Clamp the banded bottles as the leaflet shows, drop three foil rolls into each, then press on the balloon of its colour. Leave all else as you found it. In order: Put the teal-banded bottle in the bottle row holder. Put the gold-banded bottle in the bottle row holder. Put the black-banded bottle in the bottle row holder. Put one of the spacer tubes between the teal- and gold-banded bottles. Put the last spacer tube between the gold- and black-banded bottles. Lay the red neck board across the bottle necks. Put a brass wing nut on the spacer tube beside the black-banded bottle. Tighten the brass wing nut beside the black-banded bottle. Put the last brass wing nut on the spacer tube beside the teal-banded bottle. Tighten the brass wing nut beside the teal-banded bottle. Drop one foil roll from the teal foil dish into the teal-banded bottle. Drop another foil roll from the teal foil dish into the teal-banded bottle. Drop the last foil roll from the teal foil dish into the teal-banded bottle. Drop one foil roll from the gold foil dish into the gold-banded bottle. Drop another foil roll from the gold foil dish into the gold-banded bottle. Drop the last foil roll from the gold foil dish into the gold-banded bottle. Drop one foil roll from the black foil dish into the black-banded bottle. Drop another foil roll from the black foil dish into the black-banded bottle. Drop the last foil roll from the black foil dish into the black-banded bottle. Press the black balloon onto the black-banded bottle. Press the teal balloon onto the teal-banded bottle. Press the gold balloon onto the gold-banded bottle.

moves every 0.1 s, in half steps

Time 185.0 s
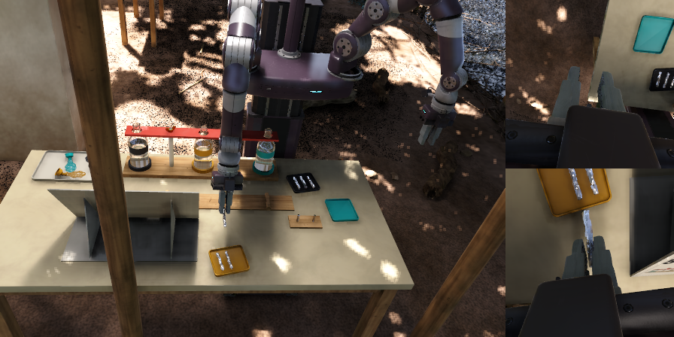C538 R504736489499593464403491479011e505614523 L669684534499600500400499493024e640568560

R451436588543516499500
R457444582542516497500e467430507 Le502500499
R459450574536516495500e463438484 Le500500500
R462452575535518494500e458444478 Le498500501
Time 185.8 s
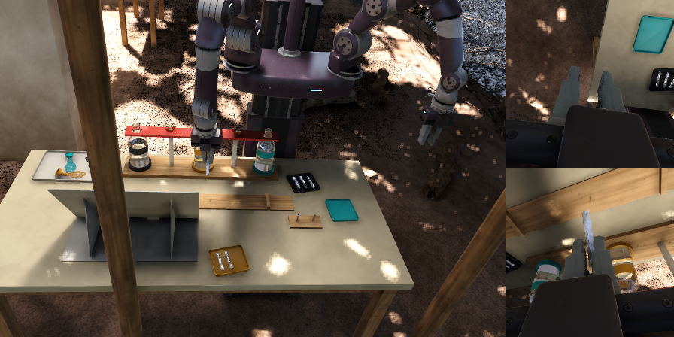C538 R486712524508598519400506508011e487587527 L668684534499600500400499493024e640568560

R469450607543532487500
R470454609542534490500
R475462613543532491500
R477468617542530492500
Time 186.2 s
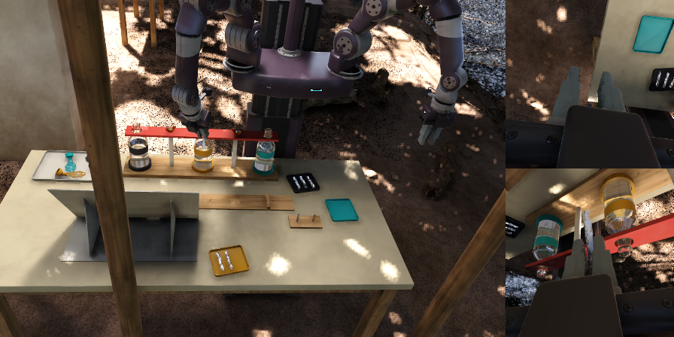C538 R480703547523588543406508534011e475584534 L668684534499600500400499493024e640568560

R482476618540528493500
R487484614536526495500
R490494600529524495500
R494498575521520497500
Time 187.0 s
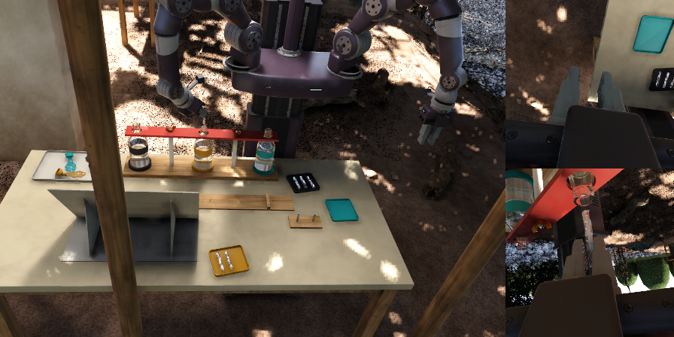C538 R477700575540571558418500557011e459590545 L668684534499600500400499493024e640568560

hold
R499516503
R499532503
R501540502
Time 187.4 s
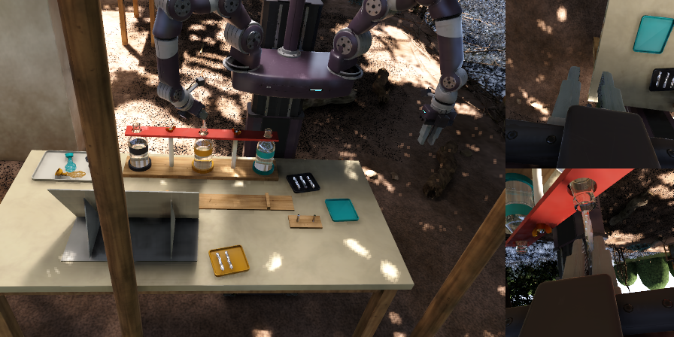C538 R477703575540570559418500557011e457593544 L668684534499600500400499493024e640568560

R500538500
R500524500
hold
hold
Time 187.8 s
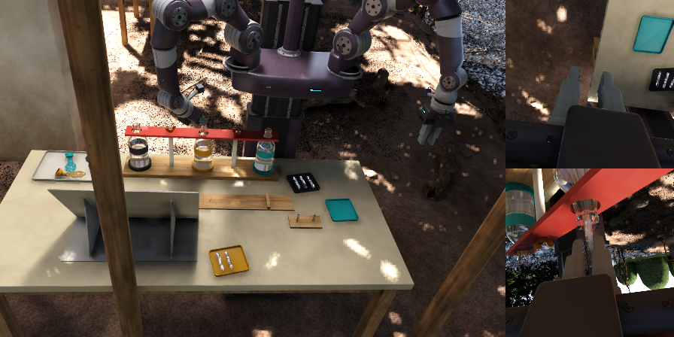C538 R477709574540570559418500557011e456599542 L668684534499600500400499493024e640568560

hold
R499500503497500499513
R499500503
R501500502500500500500
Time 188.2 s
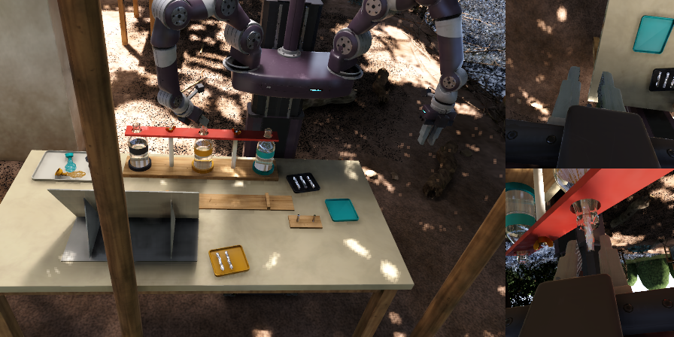C538 R477709575540571558418501557024e456598543 L668684534499600500400499493024e640568560

hold
hold
hold
R499498503
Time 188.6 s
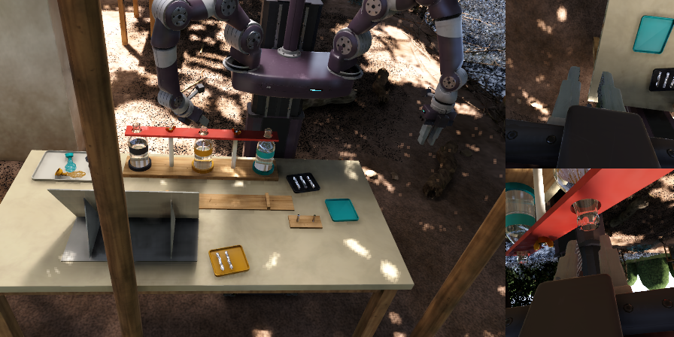C538 R477709575540571558418500557024e456599542 L668684534499600500400499493024e640568560

R500488496498498501506
R502470483494496501500
R506462458487490501500
R512468429475480500500
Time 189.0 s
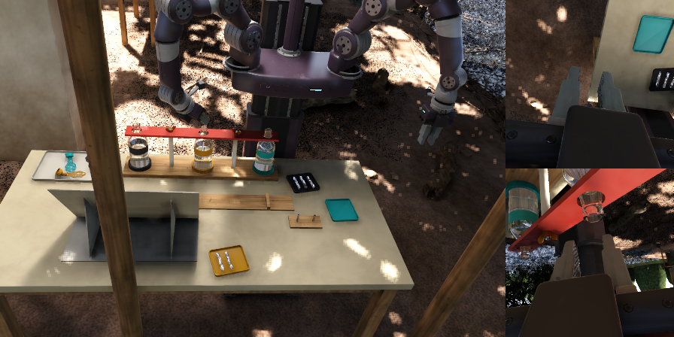C538 R477704570537574556416502553030e460592541 L668684534500600500400500493024e640568560

R519482404467472503500
R524494392461468504500
R526508393459464505500
R527518397459460505500
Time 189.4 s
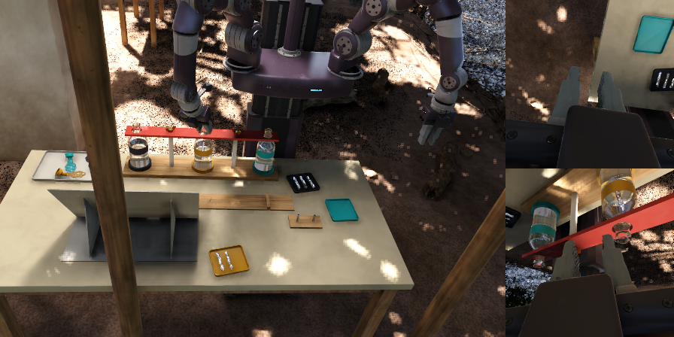C538 R482702548523588542405510530030e476583534 L669684534500600500400500493024e640568560

R529528401458458508500
R531538404458460510500
R532548406456460511500
R534556407456462511500
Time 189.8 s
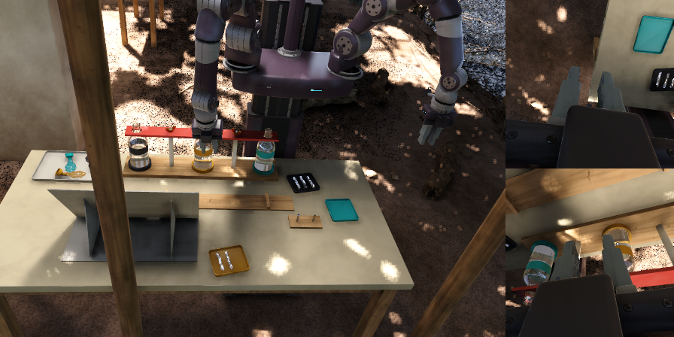C538 R489711527506598519400507497030e489585528 L668684534500600500400500493024e640568560

R534562409453468511500
R535568413452474509500
R533570417452478509500e539574471
R535572416451482507500e535586468 Le500502500
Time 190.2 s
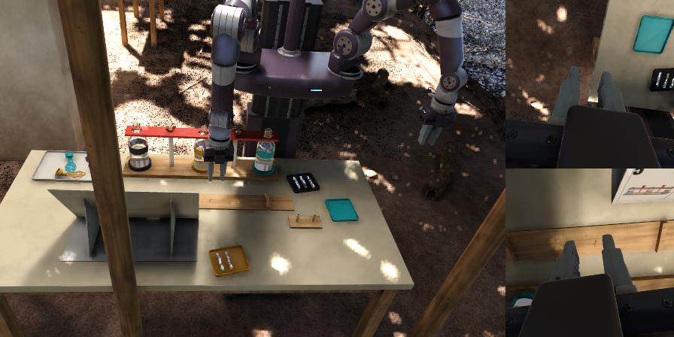C538 R496725508498599487403495476030e498598521 L669684534499600500400499493024e640568560

R531574418450488501500e521598472 Le502500499
R531572418450492489500
R531572418451492479500
R529570417451494475500
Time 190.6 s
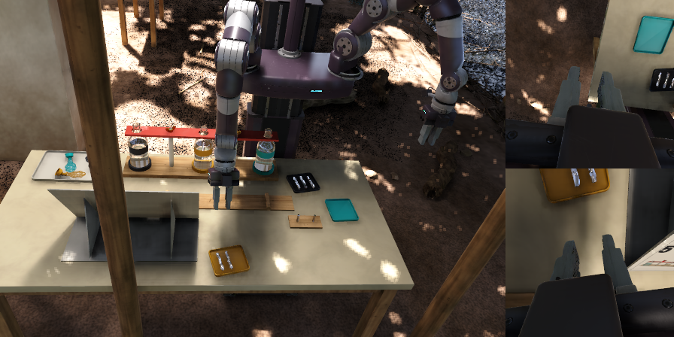C538 R504741490505589455404491472030e500620516 L669684534499600500400499493024e640568560

R524564422456496475500
R520554426462496473500
R513536446472494479500
R504516479
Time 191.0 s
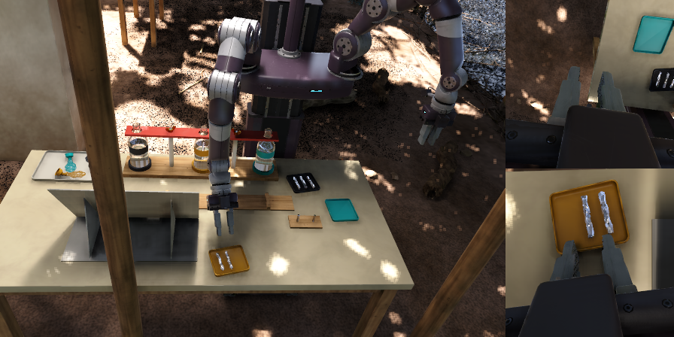C538 R508752474520572434405500470030e497641517 L668684534499600500400499493024e640568560

hold
hold
hold
R498500501499500498500
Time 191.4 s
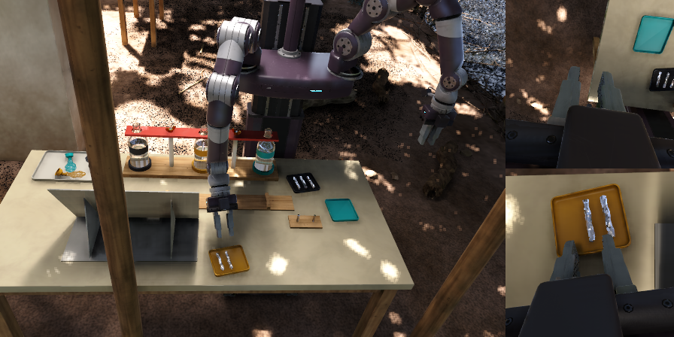C538 R508753474522571433405500469030e496643517 L669684534499600500400499493024e640568560

R501502497499500498490
R506512478
R513524458498496501500
R515534457
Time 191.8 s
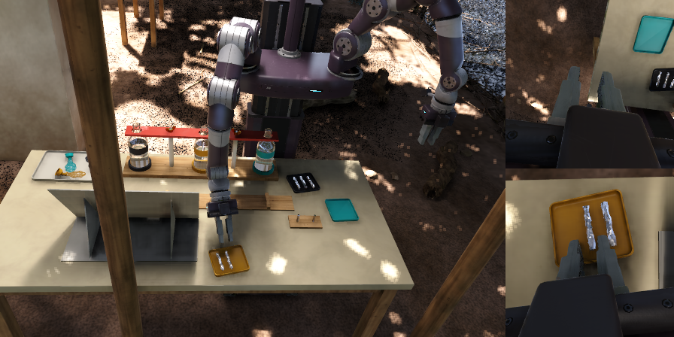C538 R510756469523570433405500468020e497646517 L669684534499600500400499493024e640568560

R512538465
R508534482
R502528496
R499516503
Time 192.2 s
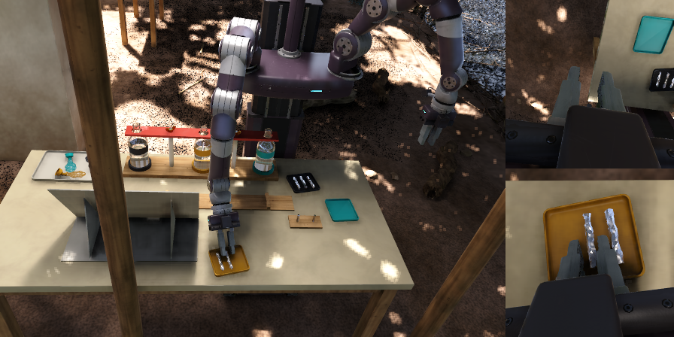C538 R512764464523570433405500468020e500655518 L669684534499600500400499493024e640568560

hold
hold
R499498503499500498489
hold
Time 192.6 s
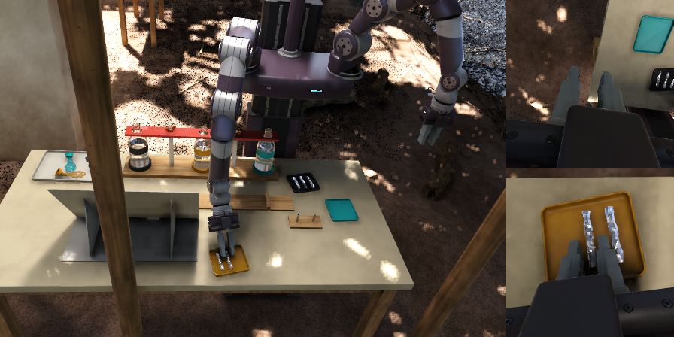C538 R511764464523570433405500468011e500656518 L669684534499600500400499493024e640568560

R498498501
hold
hold
hold
